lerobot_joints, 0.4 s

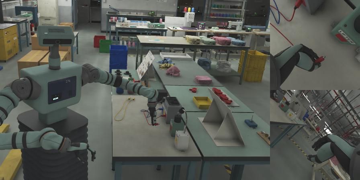R joints 37 64 -37 113 82 -36 4, 501 -168 200, 30 30 -90, 58 70 42, 25, tips 12 21 104, 18 59 105, 4 58 105. L joints -12 66 11 92 104 -85 151, 366 532 78, 61 -54 -58, 39 -44 81, 8, tips 13 -30 103, 18 -51 105, 3 -51 105. Torso joints 294. Base. Camera 1286 -833 914, -59 73 -34, 76 65 5
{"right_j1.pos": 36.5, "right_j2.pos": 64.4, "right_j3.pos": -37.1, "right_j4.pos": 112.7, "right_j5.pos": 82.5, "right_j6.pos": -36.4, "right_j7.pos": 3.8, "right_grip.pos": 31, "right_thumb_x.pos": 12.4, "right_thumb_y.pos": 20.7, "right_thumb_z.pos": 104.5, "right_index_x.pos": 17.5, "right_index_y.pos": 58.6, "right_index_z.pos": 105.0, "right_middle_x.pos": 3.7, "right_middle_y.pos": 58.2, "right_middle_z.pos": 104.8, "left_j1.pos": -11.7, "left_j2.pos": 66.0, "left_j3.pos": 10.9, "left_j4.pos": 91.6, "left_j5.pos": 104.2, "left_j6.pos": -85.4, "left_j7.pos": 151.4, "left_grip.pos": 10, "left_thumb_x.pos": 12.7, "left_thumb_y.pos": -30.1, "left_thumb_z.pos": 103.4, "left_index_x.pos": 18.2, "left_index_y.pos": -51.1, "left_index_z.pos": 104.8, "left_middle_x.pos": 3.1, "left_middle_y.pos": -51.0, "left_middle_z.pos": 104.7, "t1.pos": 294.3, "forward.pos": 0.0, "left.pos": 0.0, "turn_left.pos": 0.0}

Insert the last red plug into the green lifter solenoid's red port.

{"right_j1.pos": 36.4, "right_j2.pos": 64.5, "right_j3.pos": -37.0, "right_j4.pos": 112.9, "right_j5.pos": 82.4, "right_j6.pos": -36.3, "right_j7.pos": 3.9, "right_grip.pos": 31, "right_thumb_x.pos": 13.0, "right_thumb_y.pos": 20.0, "right_thumb_z.pos": 104.4, "right_index_x.pos": 17.6, "right_index_y.pos": 58.7, "right_index_z.pos": 104.9, "right_middle_x.pos": 3.9, "right_middle_y.pos": 58.7, "right_middle_z.pos": 104.8, "left_j1.pos": -3.9, "left_j2.pos": 62.8, "left_j3.pos": 6.4, "left_j4.pos": 81.3, "left_j5.pos": 103.0, "left_j6.pos": -84.7, "left_j7.pos": 147.2, "left_grip.pos": 0, "left_thumb_x.pos": 13.7, "left_thumb_y.pos": -40.1, "left_thumb_z.pos": 100.4, "left_index_x.pos": 17.1, "left_index_y.pos": -43.3, "left_index_z.pos": 102.2, "left_middle_x.pos": 3.2, "left_middle_y.pos": -47.0, "left_middle_z.pos": 103.7, "t1.pos": 294.4, "forward.pos": 0.1, "left.pos": -0.1, "turn_left.pos": 0.0}
